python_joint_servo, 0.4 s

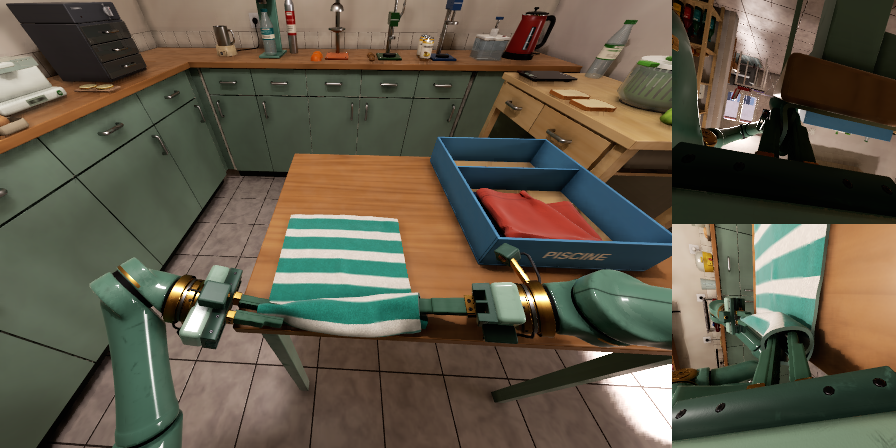R joints 130 74 -141 139 152 -15 171, 394 -126 44, 16 89 -43, 27 -46 -85, 11. L joints 16 0 15 133 145 -150 -170, 376 111 24, 1 -94 -34, 100 1 -1, 10. Torso joints 164. Base. Head 3 46. Camera 231 4 396, 70 4 -72, 5 -100 0
right.servo_j([2.272, 1.300, -2.464, 2.428, 2.644, -0.260, 2.980])
right.gripper.move(0.011)
left.servo_j([0.276, -0.007, 0.255, 2.326, 2.534, -2.615, -2.965])
left.gripper.move(0.010)
torso.move(0.164)
base.move(0.000, 0.000, 0.000)
head.move(0.052, 0.798)

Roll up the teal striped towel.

right.servo_j([2.334, 1.444, -2.465, 2.410, 2.654, -0.444, 2.956])
left.servo_j([0.276, -0.006, 0.254, 2.325, 2.533, -2.615, -2.963])
left.gripper.move(0.005)
